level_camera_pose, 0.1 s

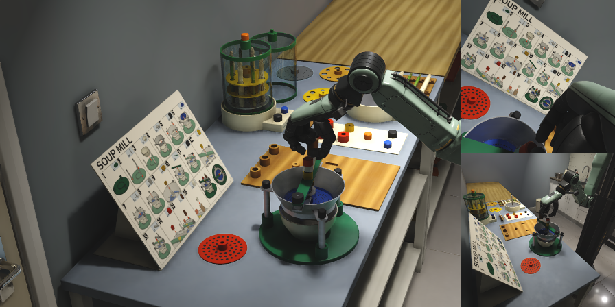R 133 835 1454, -2 100 2, -82 -3 57, 1, tips 22 42 128, 24 71 131, 8 52 89, -14 48 80. Base. Camera 1059, -3 49 87, 100 6 0
R533709614498600502418497557001t500500500i500500500m500500500r500500500 B500500500

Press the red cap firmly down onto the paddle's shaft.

R533709614498600501418497557000t500504500i501495500
